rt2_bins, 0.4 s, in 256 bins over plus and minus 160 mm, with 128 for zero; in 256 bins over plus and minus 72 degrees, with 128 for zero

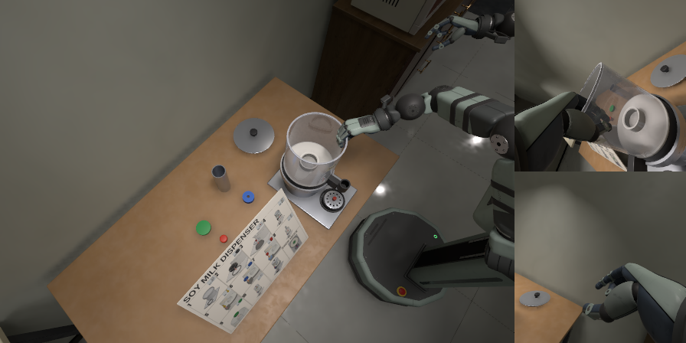R 532 -256 409, 40 62 -68, 87 -1 50, 18, tips 12 18 105, 13 61 106, 5 36 62, -9 34 55. L 556 165 306, 12 31 -94, -68 -66 -31, 0, tips 13 -34 104, 18 -45 104, 2 -44 105, -10 -47 101. Base. Camera 458 649 1030, 29 -29 -91, -75 -66 -3

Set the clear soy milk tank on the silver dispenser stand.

0 128 128 128 128 128 128 198 128 128 128 128 128 128 128 128 128 128 128 128 128 128 124 128 128 128 255 128 128 128 128 128 128 128 128 128 128 128 128 128 128 128
